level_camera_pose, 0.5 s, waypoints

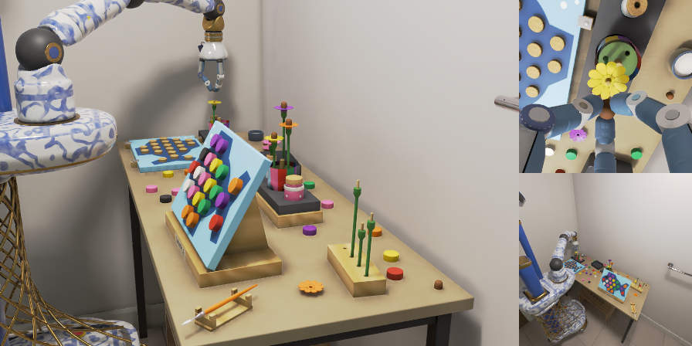R -151 337 2008, -1 100 0, 100 1 3, 9, tips 0 -11 146, 12 6 146, -11 6 146. Base. Camera 535, 0 30 95, 100 1 0
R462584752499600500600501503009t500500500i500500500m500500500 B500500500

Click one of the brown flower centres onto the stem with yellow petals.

R462586753499600500600501503000t500511494i484491490m516491491
